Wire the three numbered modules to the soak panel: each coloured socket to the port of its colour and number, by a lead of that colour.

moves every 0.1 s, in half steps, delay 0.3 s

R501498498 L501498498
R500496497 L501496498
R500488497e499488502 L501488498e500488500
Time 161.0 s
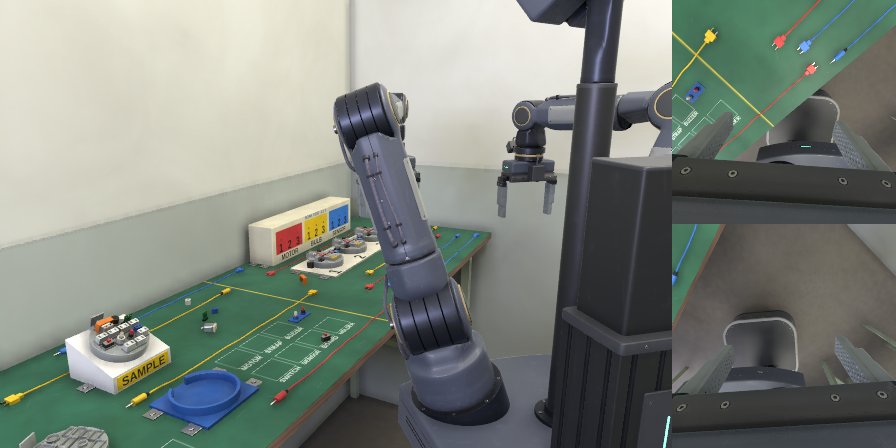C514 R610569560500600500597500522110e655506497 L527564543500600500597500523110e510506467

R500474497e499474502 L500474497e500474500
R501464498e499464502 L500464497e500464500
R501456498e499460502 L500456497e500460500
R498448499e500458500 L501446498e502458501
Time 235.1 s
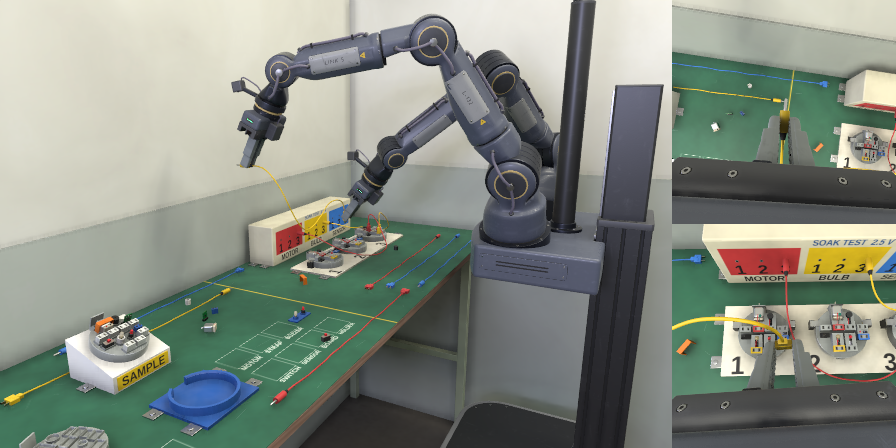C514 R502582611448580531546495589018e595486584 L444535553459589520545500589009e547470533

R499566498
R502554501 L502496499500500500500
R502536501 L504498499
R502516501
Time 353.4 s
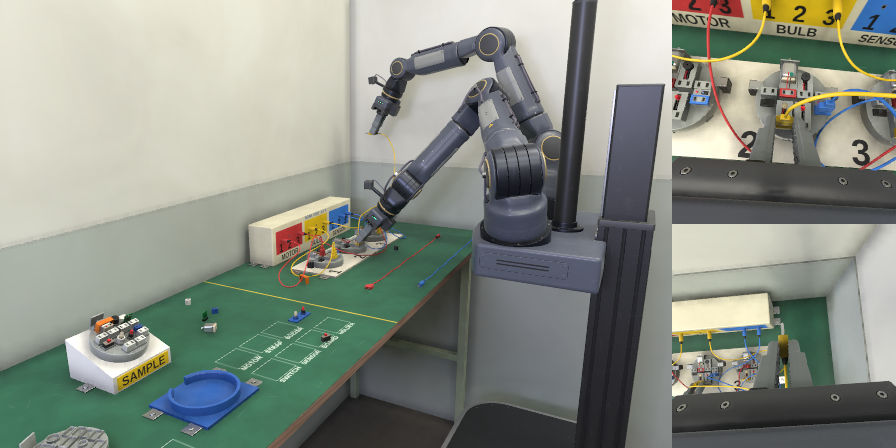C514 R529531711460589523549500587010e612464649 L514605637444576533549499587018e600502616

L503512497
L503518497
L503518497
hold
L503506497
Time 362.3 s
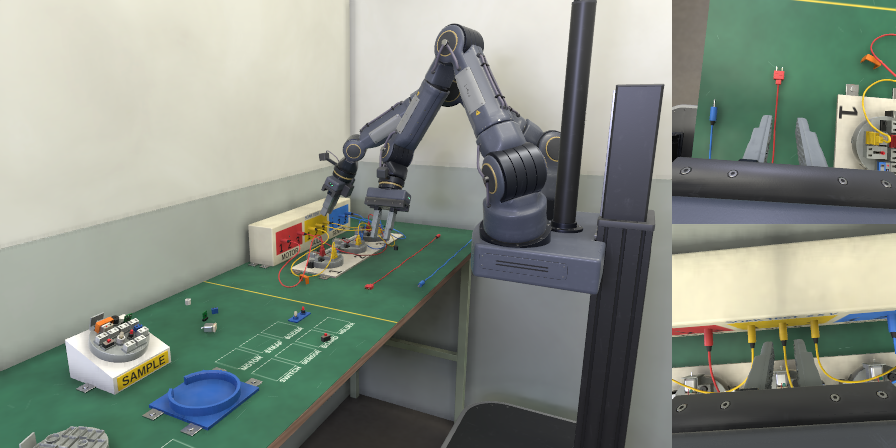C514 R488588655460589522549500587022e575493623 L525589584477589460413500549026e572471583

R605486519512464460500 L502540499
R617498526512456453500 L502522499
R622502529513454449500
R622502529515454448500
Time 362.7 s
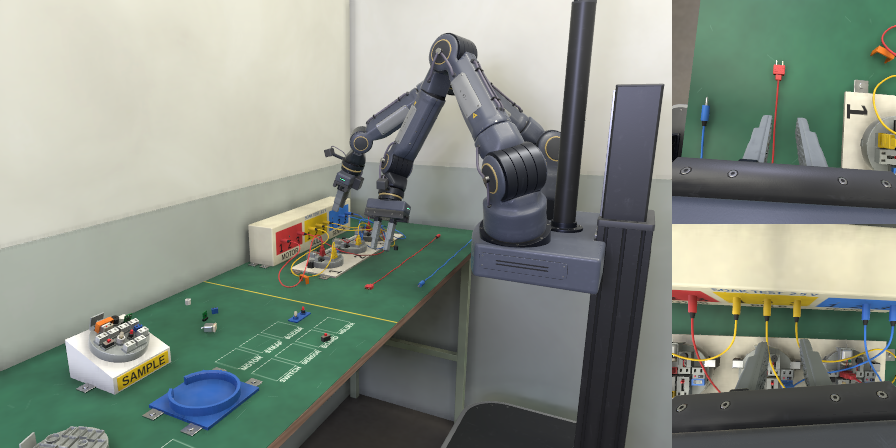C514 R500584657472593522534489593034e579486628 L525598584478589460413500549026e570475589

R622502531515454448500
R621500534515454448500
R621500536515454448500
R621498534515454448500
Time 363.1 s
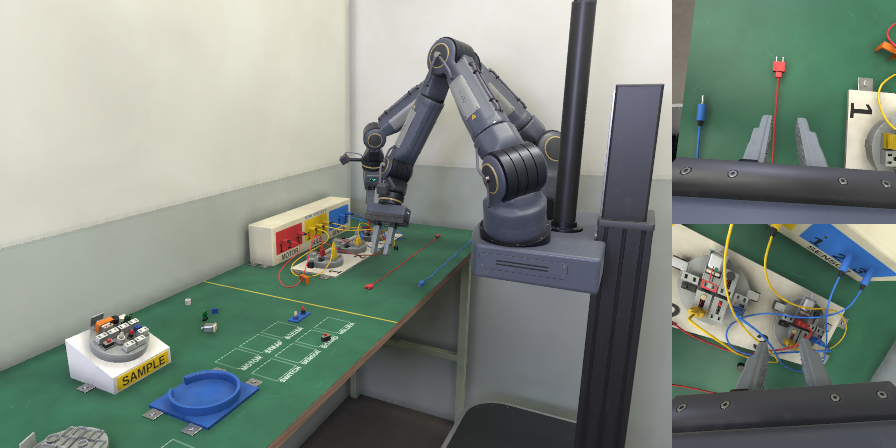C514 R526585663498596527494473596034e586479632 L525600584478589460413500549026e569477591

R621496534515454448500
R617496533516456450500
R615498535515456448500e501498475 L502500499
R595510530513460455500e488510472
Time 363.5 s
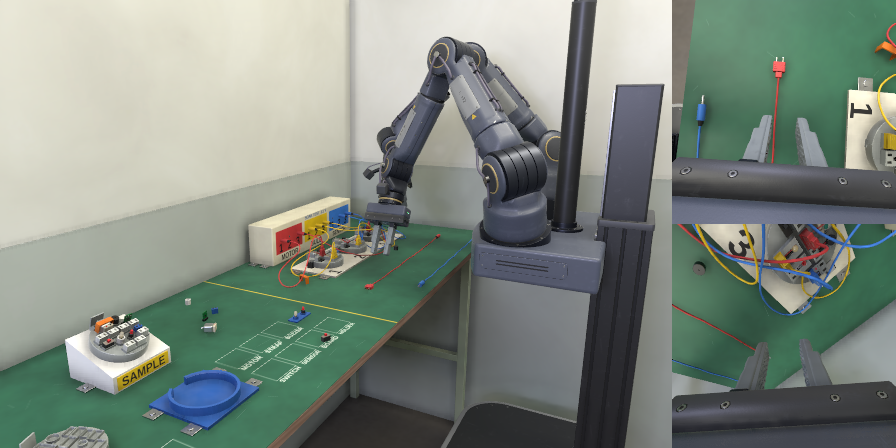C514 R549585670520590539457473586034e590476632 L525600584478589460413500549026e569477591

R575526523510466462500e471526470
R550544516510472468500e453544471
R521558507506480478500e441560474
R509558502504488484500e447558481
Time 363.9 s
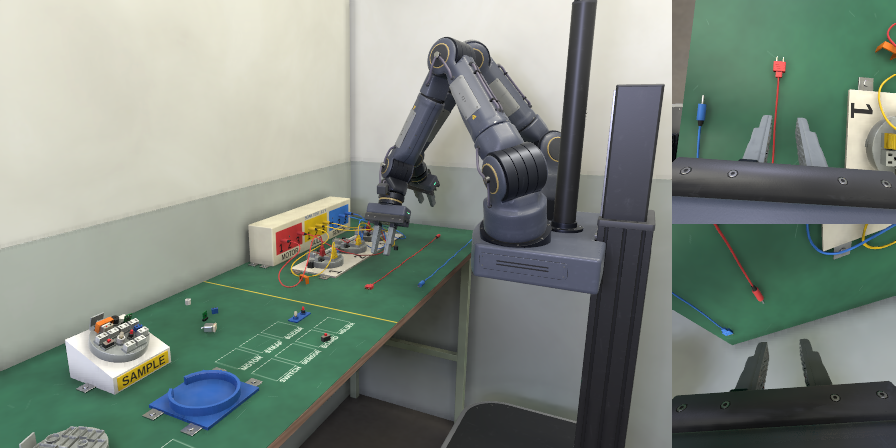C514 R572585677534575556424486564034e591475628 L525600584478589460413500549026e569477591

R502542499504492491500
R502522499
hold
R502500499
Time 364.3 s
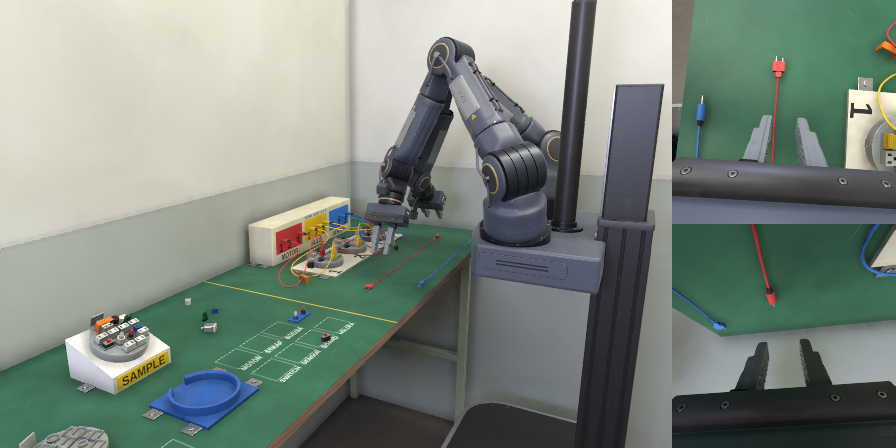C514 R578597679537565566414499550034e580486622 L525600584478589460413500549026e569477591

hold
hold
Le490498492
Le482498486
hold
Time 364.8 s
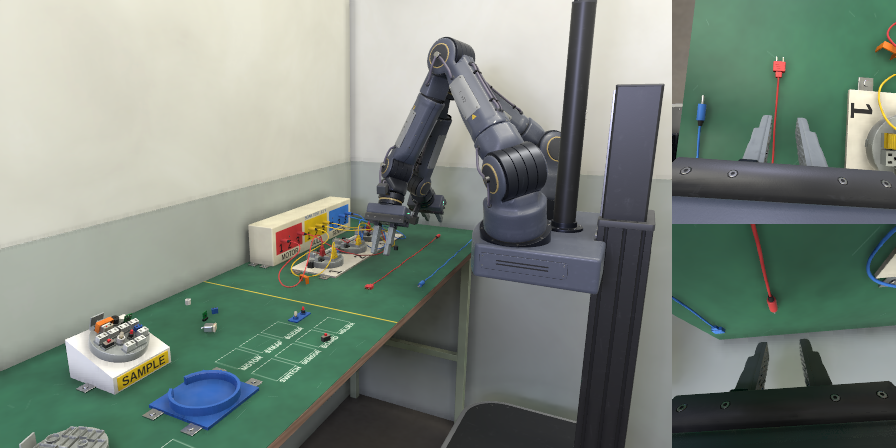C514 R578600679537564567413500549034e577489621 L525600584478589460413500549026e569477591

hold
L502498499
hold
hold
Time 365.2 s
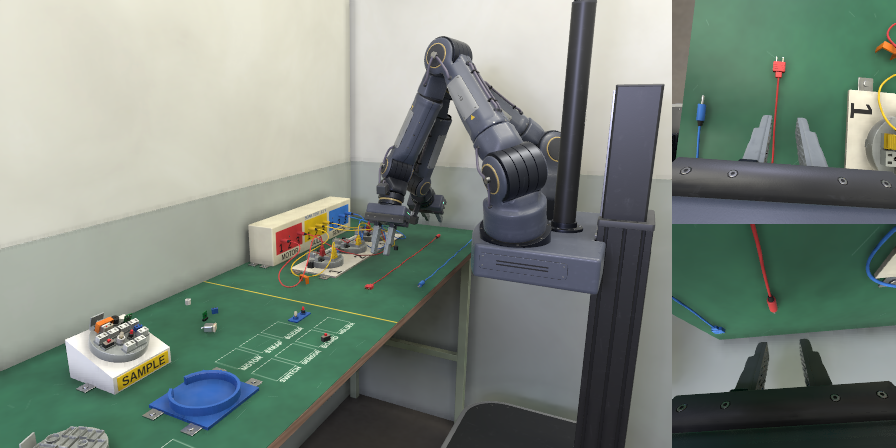C514 R578600679537564567413500549034e578489621 L525600584478589460413500549026e567477589

B498500500
B490500500
B475500500
B460500501
B451501501
B449501501
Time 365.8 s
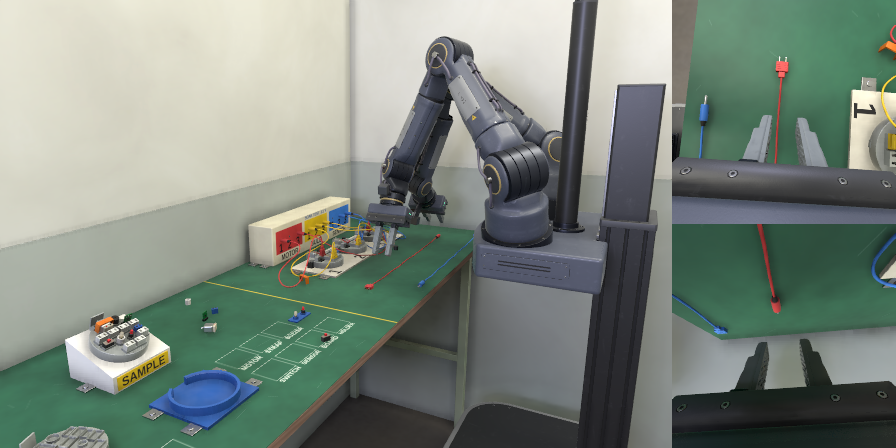C514 R580600678538564567413500549034e579489621 L527600583478589460413500549026e569477588

B456500501
B467500501
B483500500
hold
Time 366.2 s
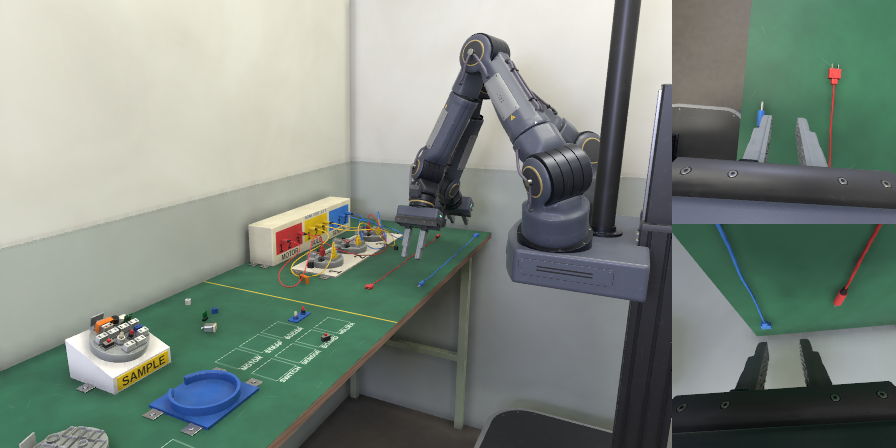C514 R599599667537564567413499549034e596489610 L546600572477589461413500549026e586477578

R496502501
hold
hold
hold
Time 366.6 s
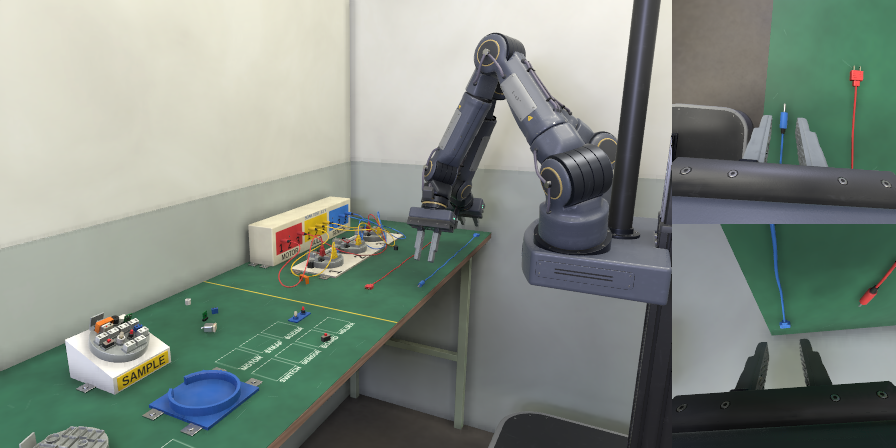C514 R604600664537564567413500549034e604489606 L552600569477589460413500549026e593477574

hold
hold
R510498516 L500502500
R522496536 L500508500
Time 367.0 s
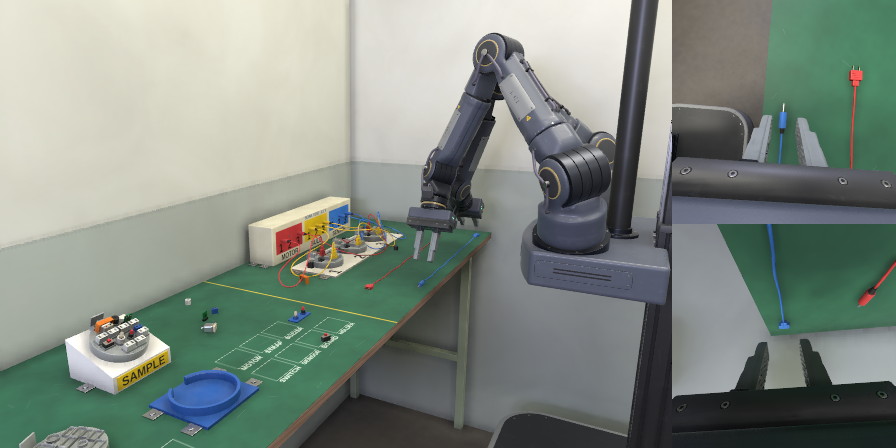C514 R604600664537564567413500549034e603489606 L551600569478589460413500549026e593477574

R537496562 L501522502
R546502579 L501532502
R542514574 L502530499
R531528554 L502522499
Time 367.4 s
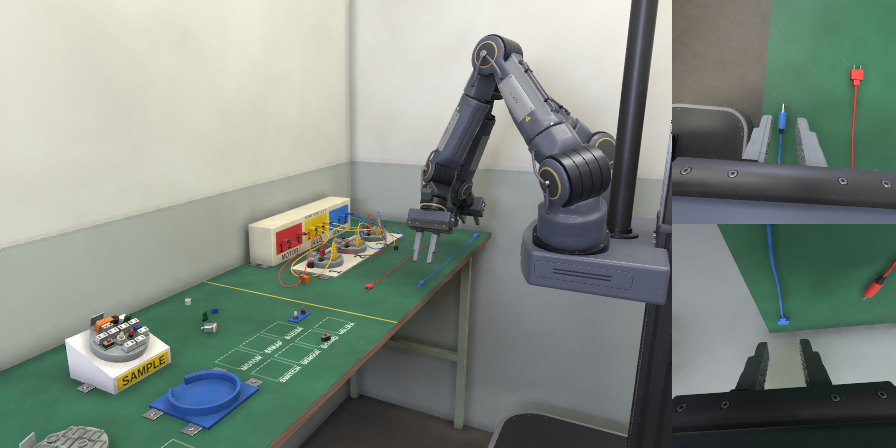C514 R607599670537564567413500549034e604489608 L551601569478589460413500549026e593478575

R517530526 L501512498
R506526509
R502516499
hold
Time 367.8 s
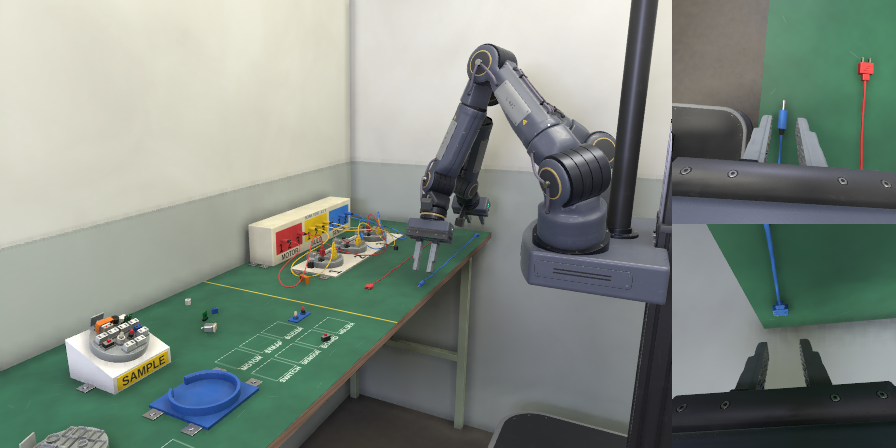C514 R615604684537564567413500549034e601492615 L551607569478589460413500549026e591482579

hold
hold
R501508498 L501508498
R501520498 L501520498
R499528498500502500500 L499528496
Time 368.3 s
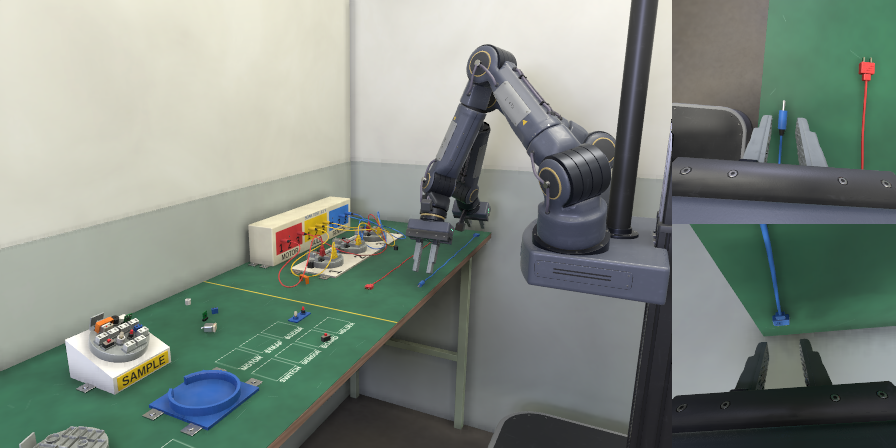C514 R615607684537564567413500549034e598497615 L551608569478589460413500549026e591483580

R501530498 L499528498
R501522498 L501522498
R501512498 L503514497
R501506498
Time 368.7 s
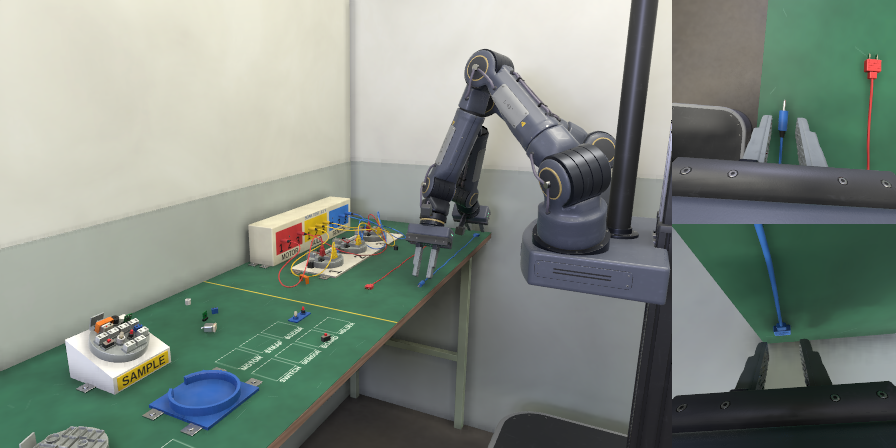C514 R615611684538564567413500549034e596500616 L551612569478589460413500549026e590486582

hold
R502502499498500501500
R502502499498500501467 L502502499500498500474
hold
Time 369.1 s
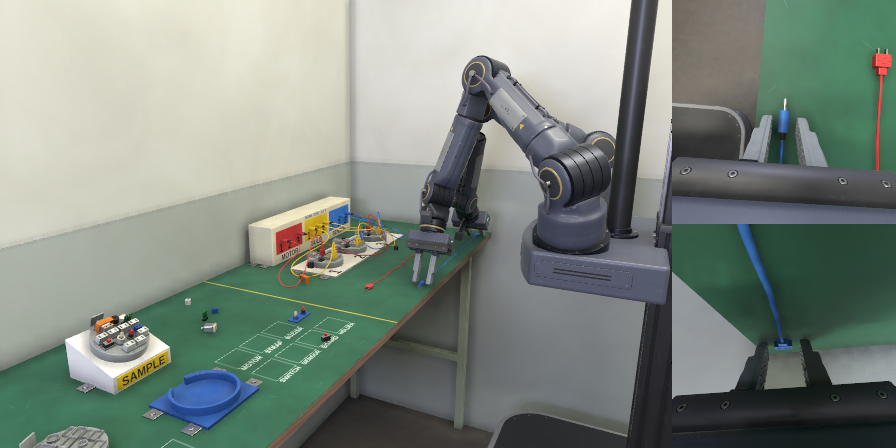C514 R615614684538564567413500549034e594504615 L551615569478589460413500549025e590489584

hold
hold
hold
hold
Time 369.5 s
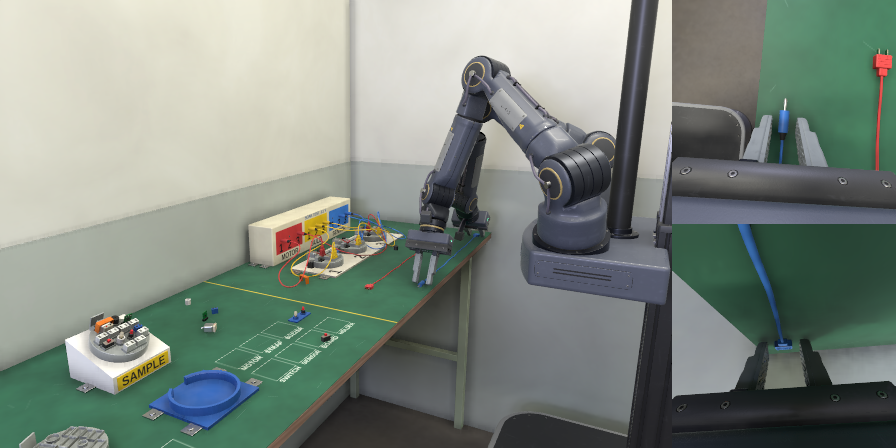C514 R615614684538564567413500549034e594504616 L551615568478589460412500548026e590489584

hold
hold
R500488500 L500488500
R499470498 L501470502
R501444496 L505444503
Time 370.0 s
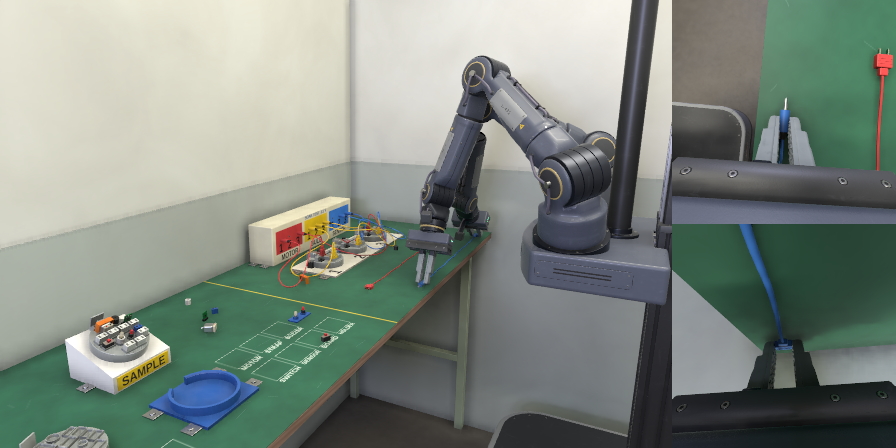C514 R615614684538564567413500549018e594504616 L551615569478589460412500548009e590489584

R500424492 L505424503500502500500
R495418489499504504500 L501416504500506500500e515438438
R492422486497510511500 L497418503500510500500e514444436
R484432479494518524500 L485426500500522500500
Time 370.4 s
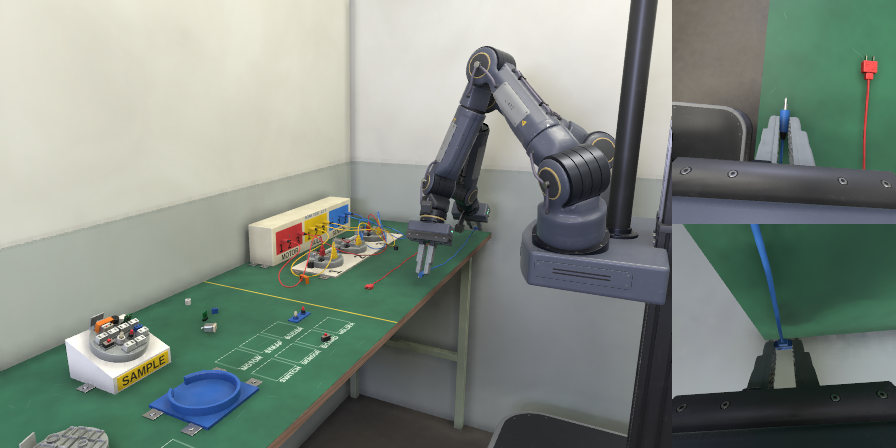C514 R615608683538565566413500549018e598497616 L551609569478589460412500548009e591484581

R478448473491526537500 L475440498498536501500
R472456466488534547500 L468446498498546501500
R470464465484538550500 L466450497500550500500
R468470465485540552500 L464456495500550500500
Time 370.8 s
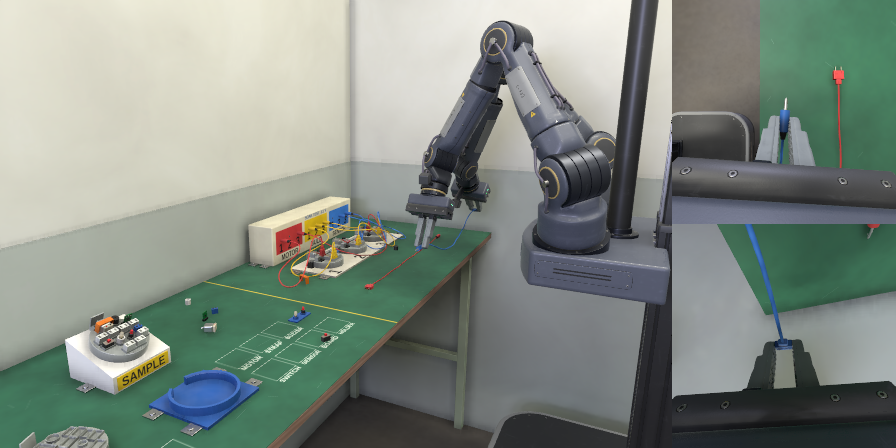C514 R612590679535572560419490558018e612479618 L549590570473589464420500559009e595471567

R466474468485540554500 L463464493500550500500
R467482469485540554500 L463472493500552500500
R468488471485538554500 L463478493501552502500
R470490475487536551500 L464482491501548502500
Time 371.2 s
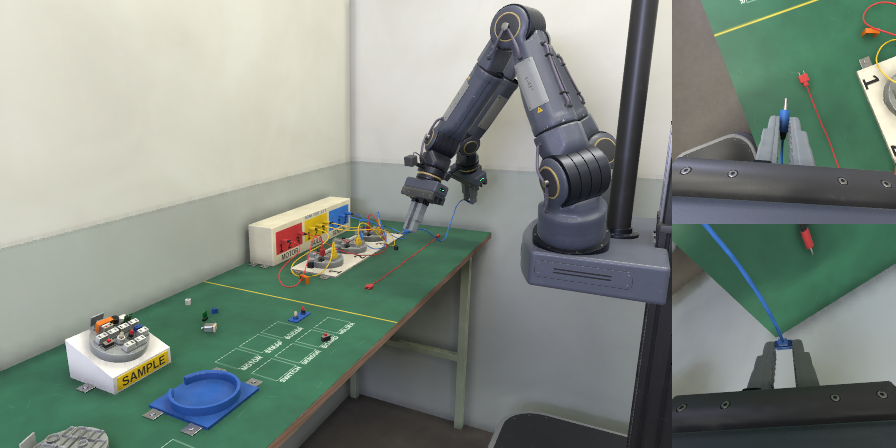C514 R605583672519588544447472580018e629467624 L541580569462589476447500585009e597464554

R473490478488534547500 L467484492500544500500
R479492483491526536500 L476486494500534500500
R486494487494516522500 L486490495501522502500
R494496493497508511500 L495496497
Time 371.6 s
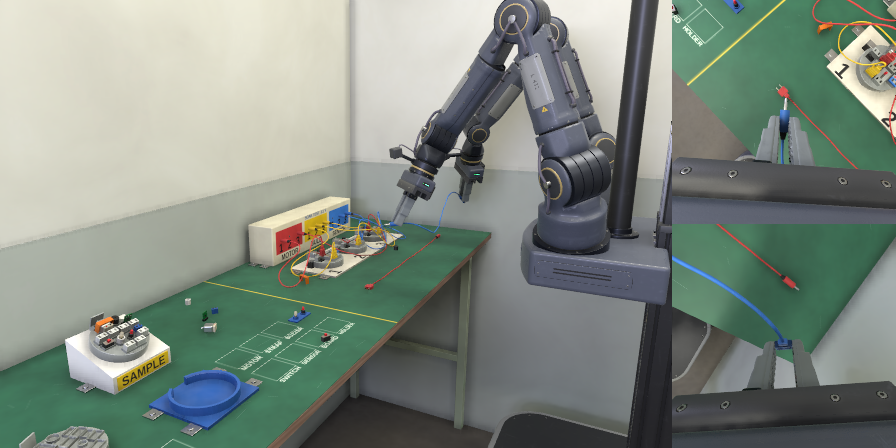C514 R598580666493594532485467593018e642461626 L533575568455589492482500598009e595461542

hold
L500498500498500501500
hold
hold
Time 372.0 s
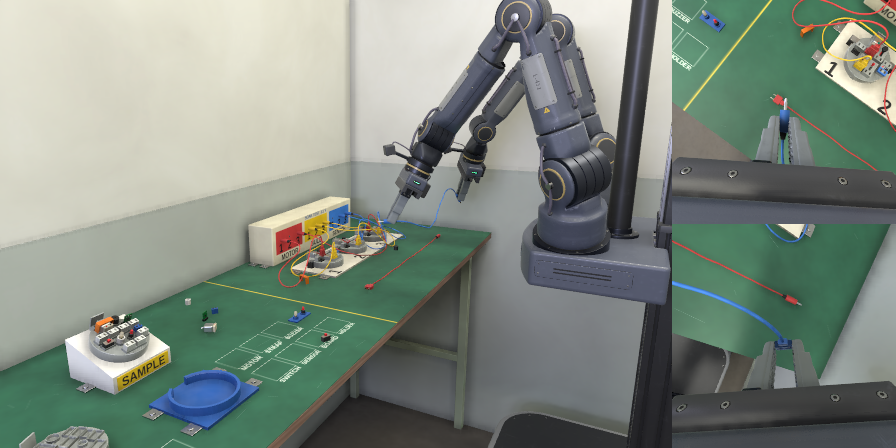C514 R595579664482594530500470595018e645460626 L530574567454589498496500600009e593460535

hold
B503500500
B513500500
B529500500
B543500501
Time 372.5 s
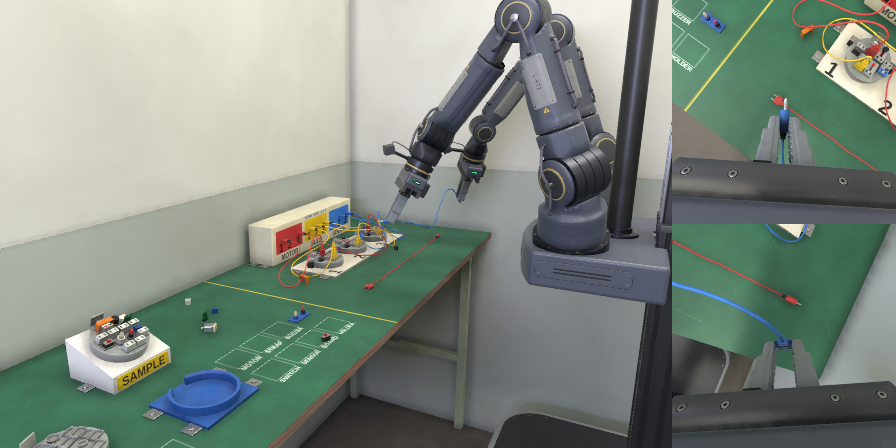C514 R595579664482594530500470595018e645460626 L530574567454589498496501600009e593460536

B551501501
B550501501
B545500500
B531500500
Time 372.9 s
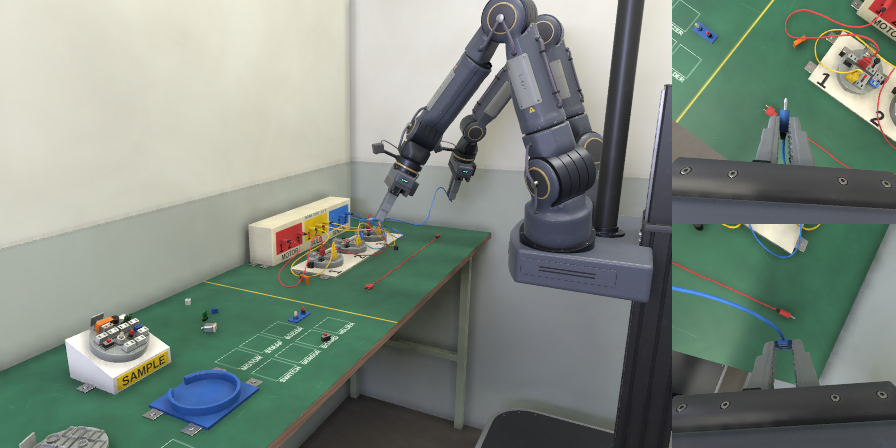C514 R586579669482594530500470595018e636460631 L521573572454589498496501600009e584460541

B514500500
hold
hold
hold
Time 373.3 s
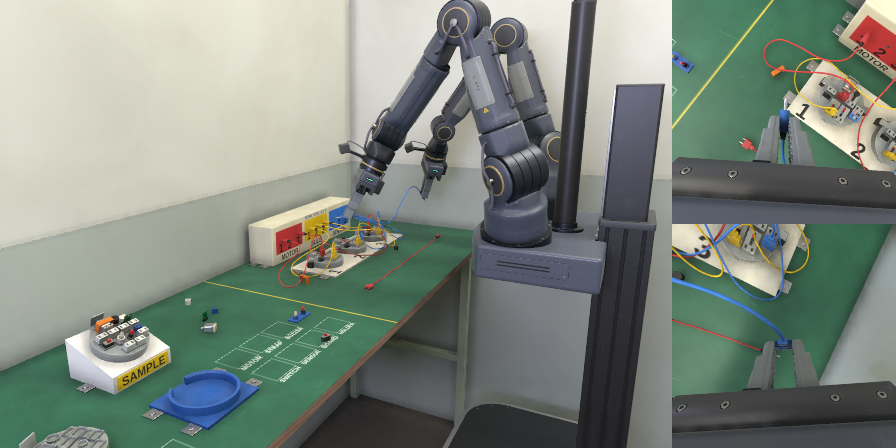C514 R568579679483594529499470595018e619460640 L503574582454589497496501600009e567460550

hold
hold
hold
hold
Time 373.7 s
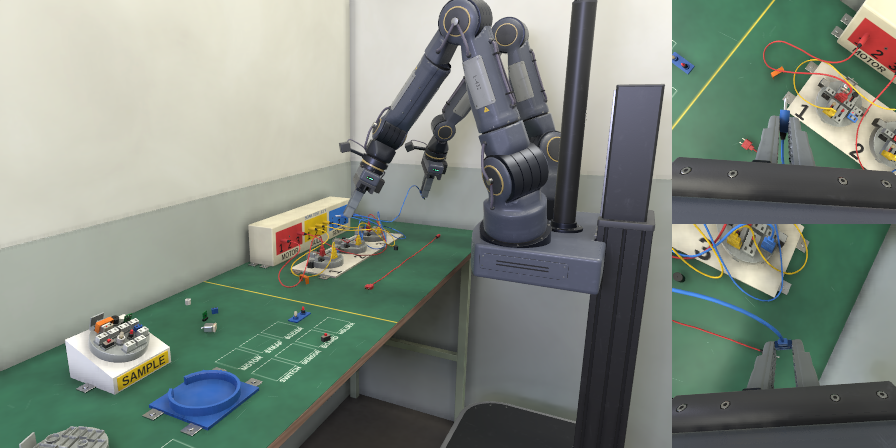C514 R568579679482594530500470595018e619460641 L503573581454589498496501600009e567460550

hold
hold
R486500487499502504500 L488490495500504500500
R467500469498506509500 L472478489500508500500
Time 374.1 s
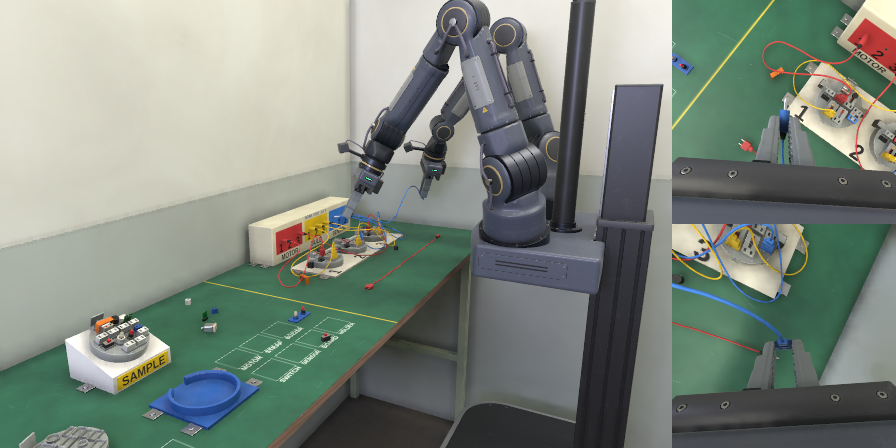C514 R568579679482594530499470595018e618460641 L503574582454589498496501600009e567460550

R441500447497510513500 L452464482500512500500
R421500428494514518500 L435450474500518500500
R408502417494516522500 L424444470500522500500
R405502413494516524500 L421440469501522502500
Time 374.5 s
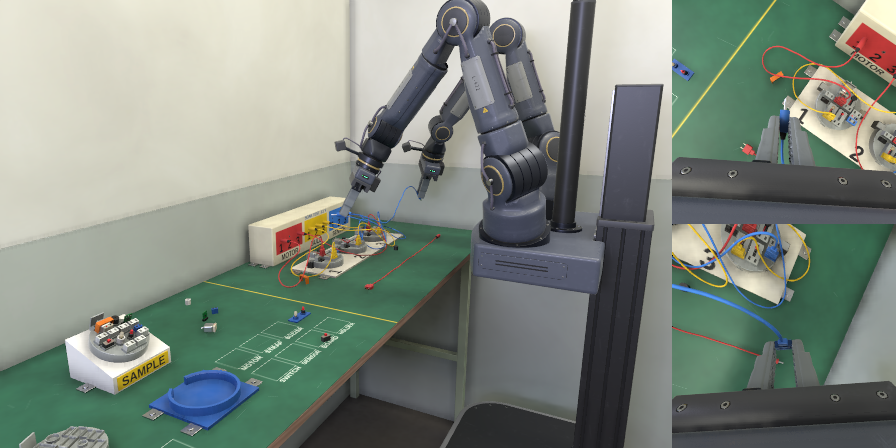C514 R564579676480593529502471596018e616460639 L500572581454589499499501600009e566460547

R403502414492516525500 L420438471501522502500
R403500414492516523500 L420438471500524500500
R401500415494516522500 L420438471500524500500
R403502416494518524500 L420440471499524502500
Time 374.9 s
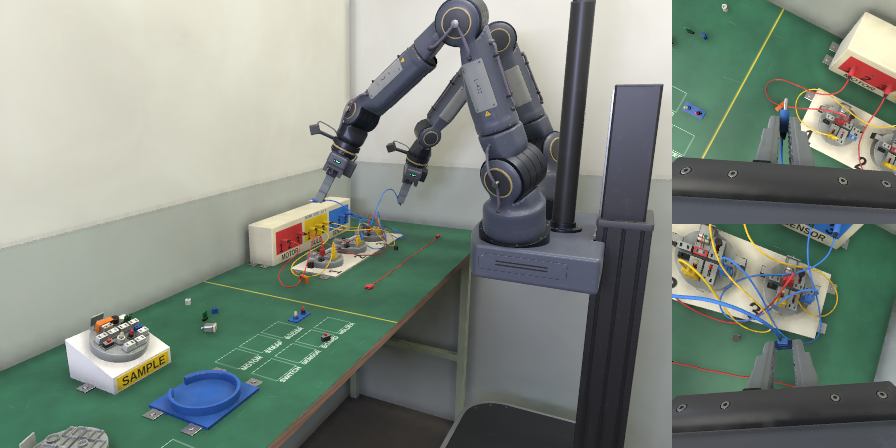C514 R547580661471591529516475596018e606464625 L486562576455589505512501599009e563461535

R406500417492518525500 L422440471499524502500
R404500418492516525500 L422440471500522500500
R406504417494516524500 L424440472500522500500
R416510425495514522500 L431446475499520502500
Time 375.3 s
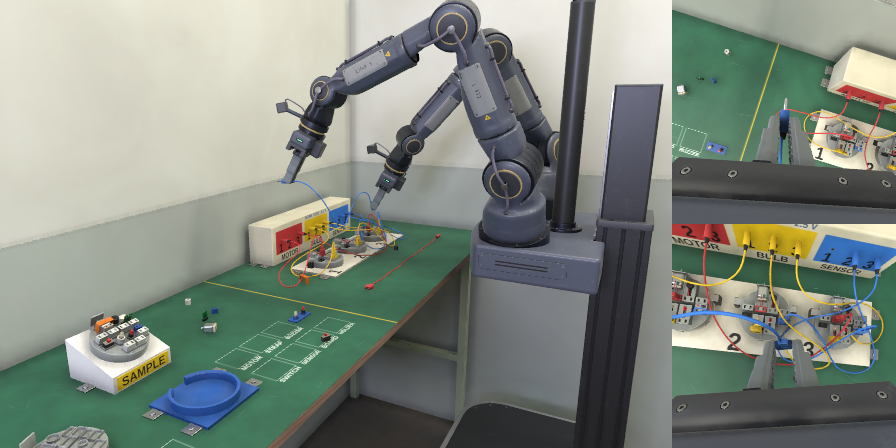C514 R522580640458586529534485593018e597472607 L466547569456589514531500595009e557464530

R438528446496510518500 L447456481499516502500
R460548465497506511500 L466470490501510502500
R481562484 L485484498
R497568497499500502500
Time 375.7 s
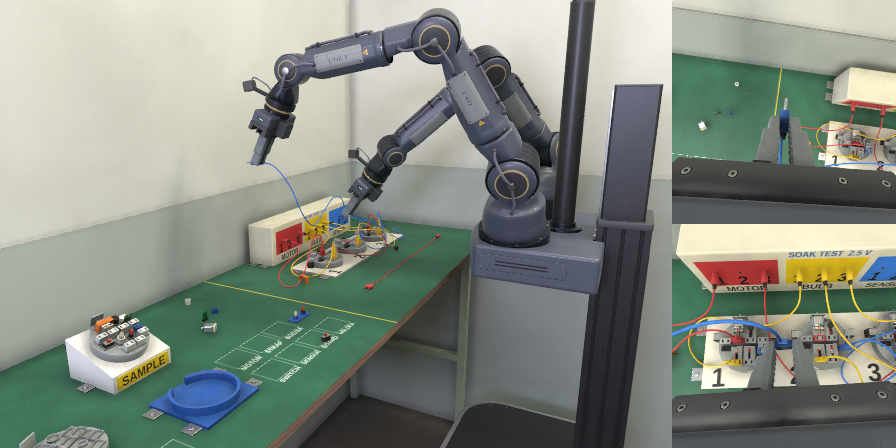C514 R502582622447579531547496588018e591485590 L449535562459589520546500589009e548470529

R503556503
R503538503
R502516501
hold
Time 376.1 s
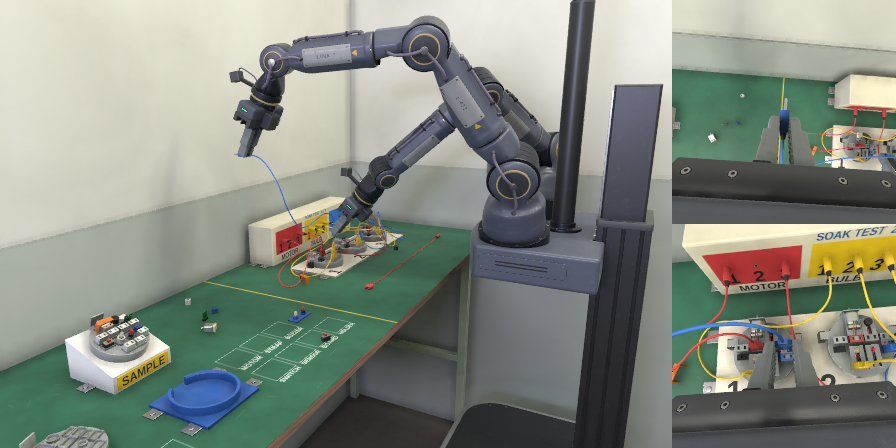C514 R496593617444577532549500587018e586498583 L444531561460589523550500587009e544473529

hold
hold
hold
L504496501
hold
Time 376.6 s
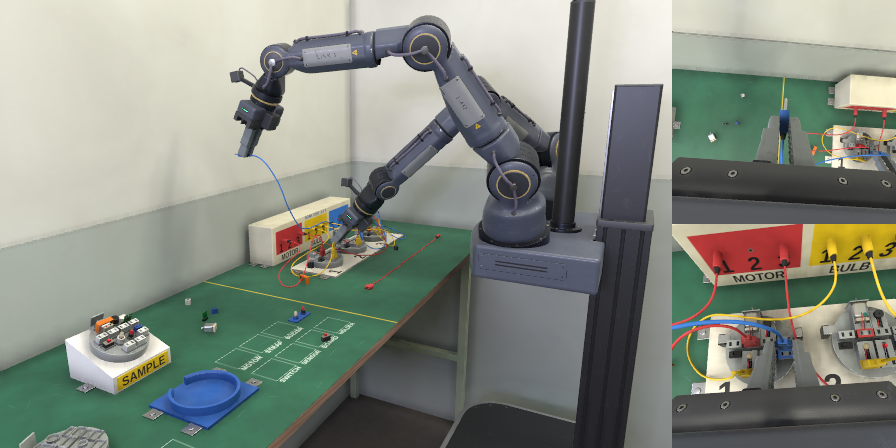C514 R496600618444577531549500587018e584501582 L444531561459589522549501587009e544472529

hold
L504498501
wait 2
R506504498
R508508498
R508512498
R506516500
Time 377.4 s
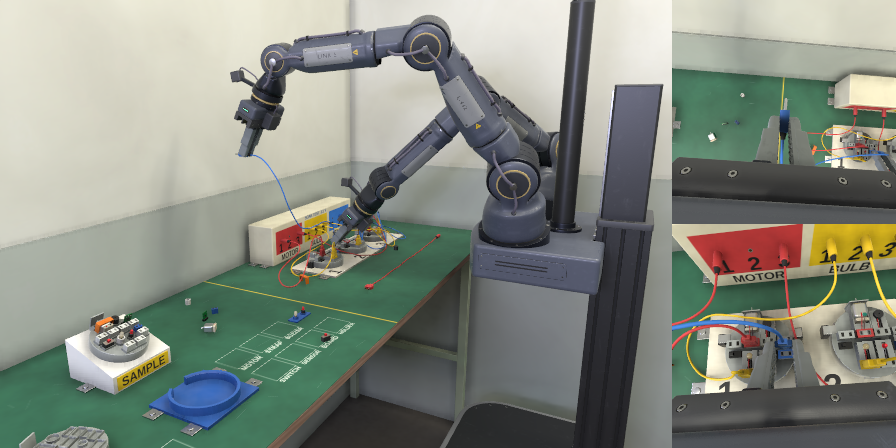C514 R496600618444577531549500587018e584501582 L444531561459589522549501587009e544472529

R504516501
R504514501
R504514499
R504514499 L502498501
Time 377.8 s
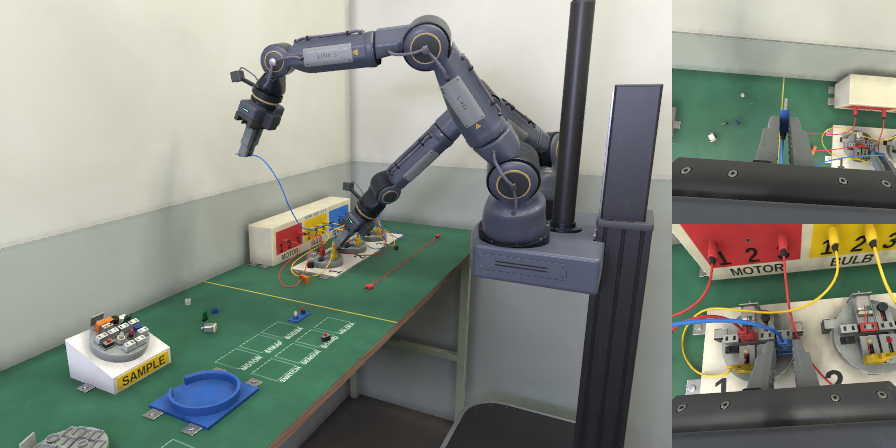C514 R497603617444577531549500587018e583503581 L444531561459589522549501587009e544472529

R504514501
hold
hold
R504518501
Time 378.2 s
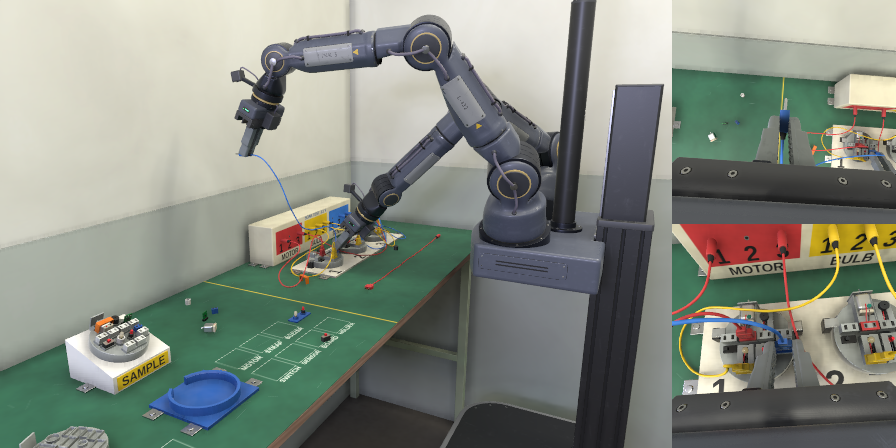C514 R497604617443576532549500587018e583505579 L444531561459589522549501587009e544472529

R504524499
R506526498
hold
R504508499
R504498501
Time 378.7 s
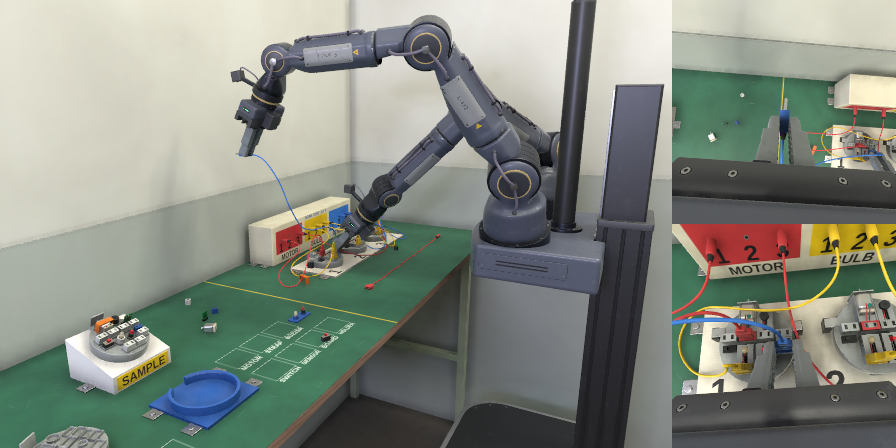C514 R497605617443575532549500587018e583506579 L444531561459589522549501587009e544472529

R504496501
hold
hold
hold
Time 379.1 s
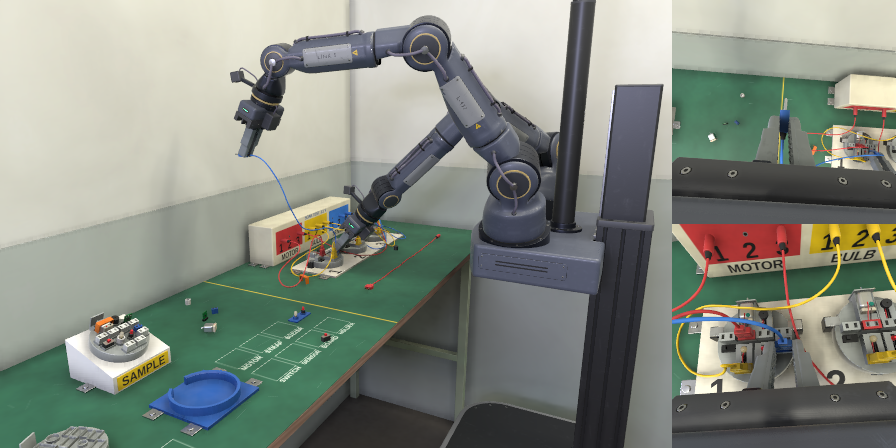C514 R497605617443576532549500587018e583506580 L444531561459589522549501587009e544473529

R504496499499500498512
hold
hold
hold
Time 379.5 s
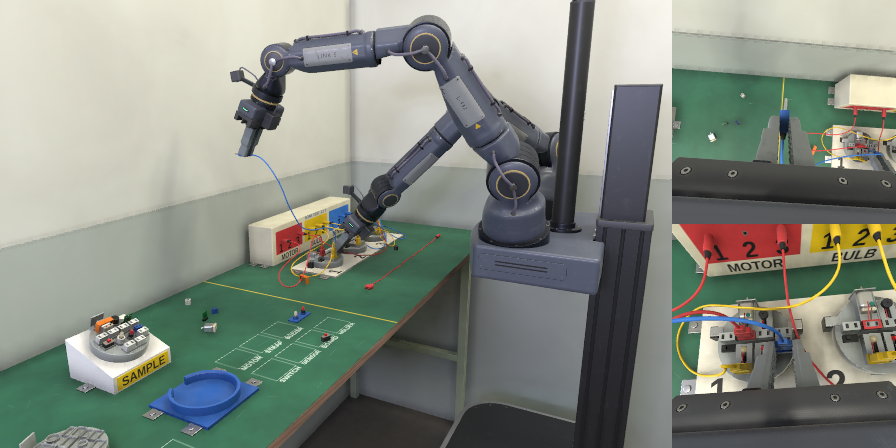C514 R497605617444577531549501587018e583505580 L444531561459589522549501587009e544472529

R504496499 L505500503
R510488497 L511506518
R518478491 L522514536
R535462483 L537526563
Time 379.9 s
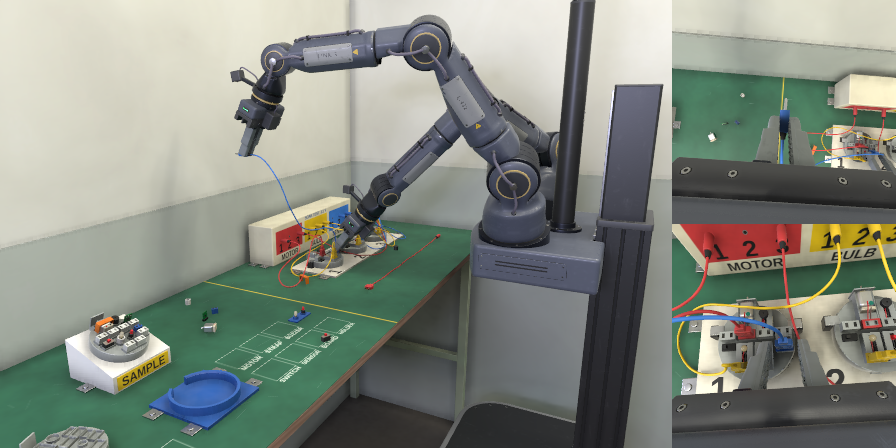C514 R497605617444577531549500587030e583504581 L444531561459589522549501587009e544472529

R548448477501502502496 L550536586500502500500
R557442481500504500500 L558544603
R562446492499510498500 L559546606
R568458521498522499500 L559548606
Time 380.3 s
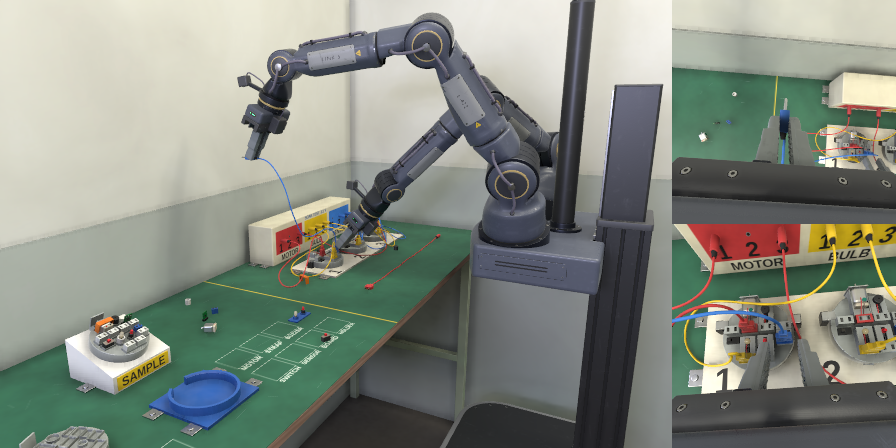C514 R501601615444577531549500587030e587500579 L448534568459589522549501587009e546471531

R578470552496536499500 L559548606
R587478578493548498500 L560548608
R593482593491556498500 L562548610
R594486599491558498500 L561548606
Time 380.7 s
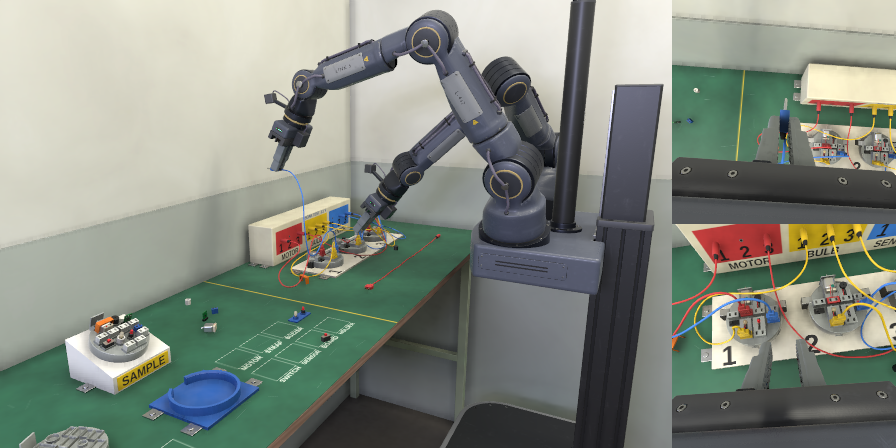C514 R512590613446577534554501584026e600490575 L459543588460589523550501587009e548469539

R596486599493558498500 L559548606
R596486599493558496500 L560548608500500500500
R596486599491558496500 L560548608
R598486596491558498500 L562548608
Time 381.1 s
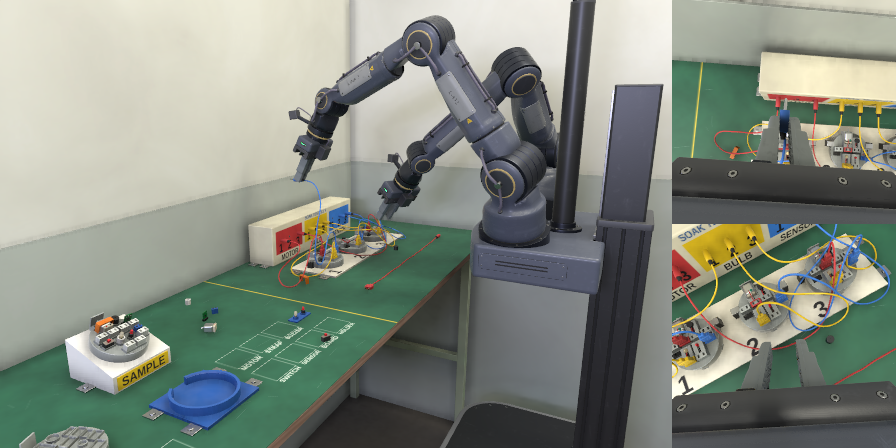C514 R534585633465581547584505554026e605486575 L473556615460589523550501587009e549470553

R597486594493558498500 L561548606
R597486594493558496500 L562548608
R595486593491558496500 L559548606
R591486588493556498500 L559548606
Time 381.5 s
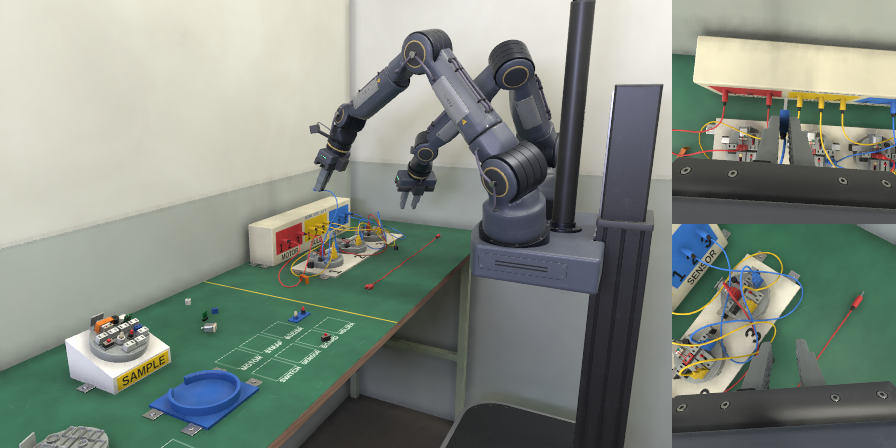C514 R554583654489585552599505514026e603481582 L486567638460589522550501587009e551475572

R585488579493550498500 L556550603
R565490559495538497500 L546554587
R541492539498526499500 L529558565
R519494518 L512560536
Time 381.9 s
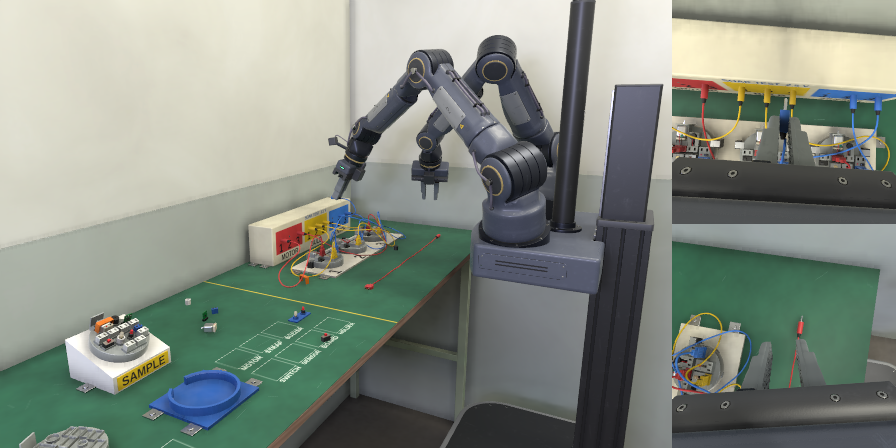C514 R575580674512588546596502470026e597477594 L498578662460589522550501587009e557485591

L498560517
L493548506
L494532502
L498512501
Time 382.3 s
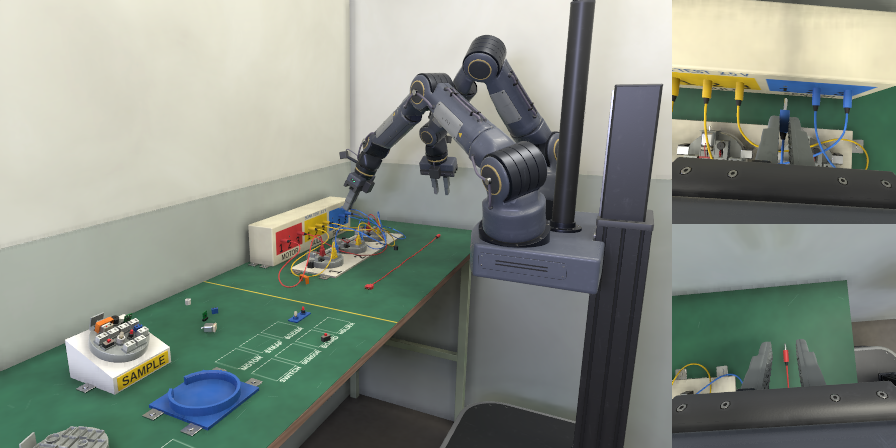C514 R585578684522589539587500451026e593476603 L505591677460589522550501587009e560498604

R501498498500502500500
L501498498
hold
hold
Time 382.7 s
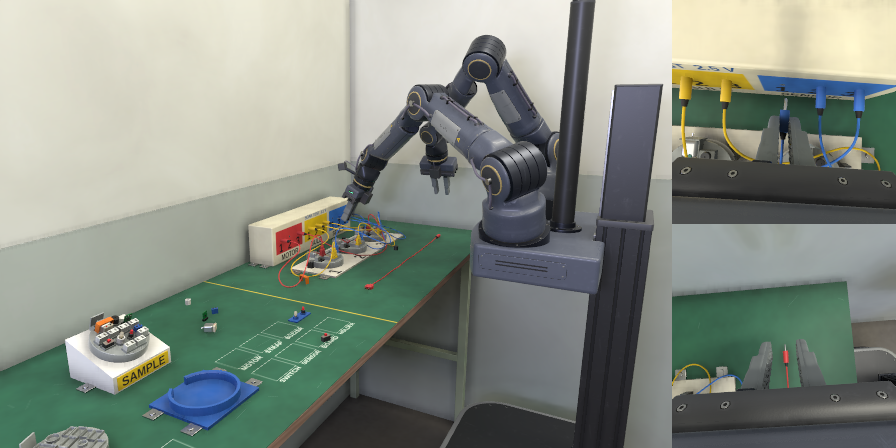C514 R585578684522589540587500452026e593477603 L504599678460589522550501587009e559503607

hold
R501500498 L501498496
L499498496
R501500498
